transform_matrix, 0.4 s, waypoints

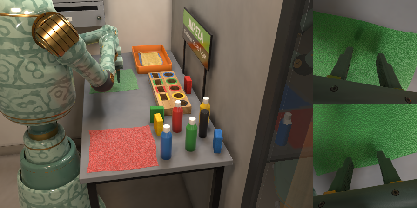R 402 103 50, 5 7 -100, 91 -42 2, 43. L 474 252 38, 3 7 -100, 91 -42 0, 42. Base. Camera -217 -1167 763, 49 70 -52, 82 -57 0
right matrix: 0.422 0.905 0.053 0.402 0.903 -0.425 0.068 0.103 0.084 0.020 -0.996 0.050; gripper: 0.043
left matrix: 0.417 0.908 0.032 0.474 0.906 -0.418 0.066 0.252 0.073 0.001 -0.997 0.038; gripper: 0.042
base: 0.000 0.000 0.000

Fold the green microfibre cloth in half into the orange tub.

right matrix: 0.421 0.905 0.054 0.404 0.903 -0.424 0.068 0.110 0.085 0.020 -0.996 0.049
left matrix: 0.415 0.909 0.035 0.478 0.906 -0.417 0.069 0.261 0.077 0.003 -0.997 0.037
